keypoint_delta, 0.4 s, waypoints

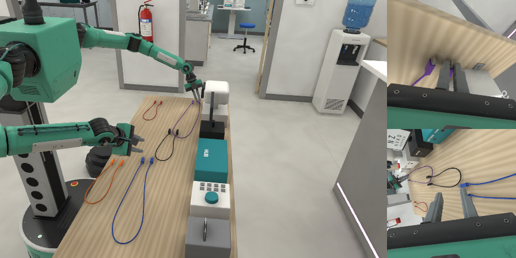R -182 600 857, 46 64 61, -7 71 -70, 32. L 59 733 1567, 35 89 -30, 93 -31 18, 8. Base. Camera 1573, 2 52 86, 100 -4 0

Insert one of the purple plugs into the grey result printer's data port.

R502503501499500500499500500 L497481497492503498506498502 B500500500
